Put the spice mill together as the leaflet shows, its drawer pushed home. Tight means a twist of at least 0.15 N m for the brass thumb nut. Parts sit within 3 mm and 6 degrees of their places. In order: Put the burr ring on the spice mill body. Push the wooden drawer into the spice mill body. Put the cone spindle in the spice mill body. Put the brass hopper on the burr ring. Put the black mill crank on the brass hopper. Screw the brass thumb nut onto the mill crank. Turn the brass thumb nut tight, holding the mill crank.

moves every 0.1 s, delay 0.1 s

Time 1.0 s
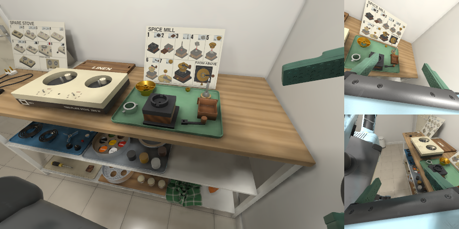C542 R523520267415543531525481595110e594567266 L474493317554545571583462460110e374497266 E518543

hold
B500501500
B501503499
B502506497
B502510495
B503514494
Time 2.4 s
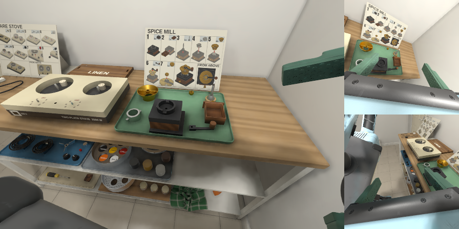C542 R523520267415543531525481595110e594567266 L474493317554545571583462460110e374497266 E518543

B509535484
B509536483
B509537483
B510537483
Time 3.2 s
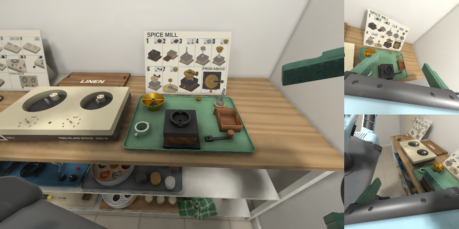C542 R523520267415543531525481595110e594567266 L474493317554545571584462460110e373497266 E518543

B510537482
B509537483
B509536484
B509534484
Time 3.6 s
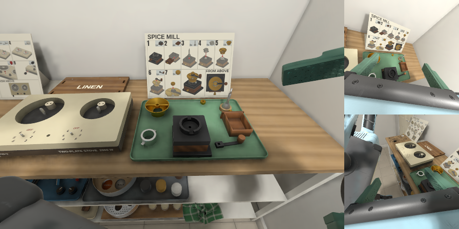C542 R523520267415543531525481595110e594567266 L474493317554545571584462460110e373497266 E518543

B508533485
B508531486
B507529487
B507527487
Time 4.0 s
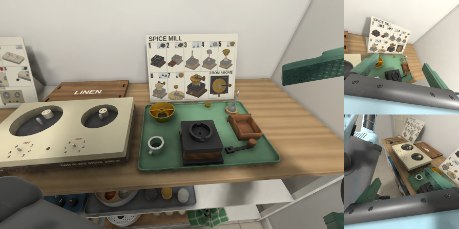C542 R523520267415543531525481595110e594567266 L474493317554545571583462460110e374497266 E518543

B506524488
B505521490
B505519492
B504516493
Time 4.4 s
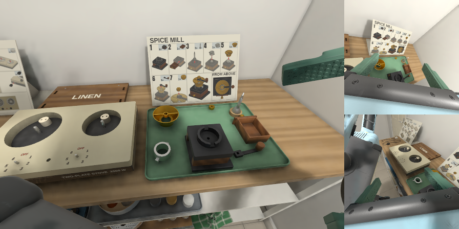C543 R523520267415543531525481595110e594567266 L474493317554545571583462460110e374497266 E518543

B503513494
B502510495
B502506497
B501503499
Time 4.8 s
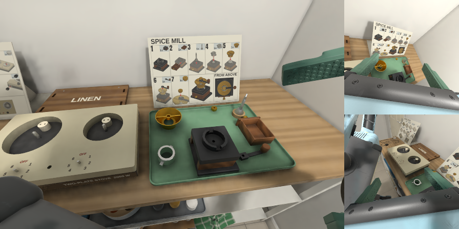C542 R523520267415543531525481595110e594567266 L474493317554545571583462460110e374497266 E518543

hold
hold
hold
E500491
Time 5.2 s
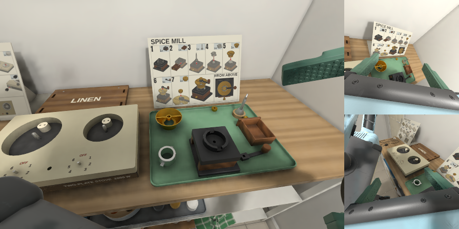C542 R523520267415543531525481595110e594567266 L474493317554545571583462460110e374497266 E518543

E500469
E500437
E491413
E444433
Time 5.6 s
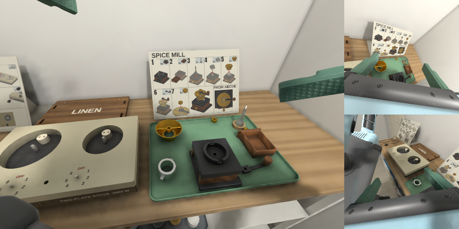C536 R523522266415543531525481595110e594570265 L474496316554545571583462460110e374500265 E518536

E402466
E418534
E452578
E484592
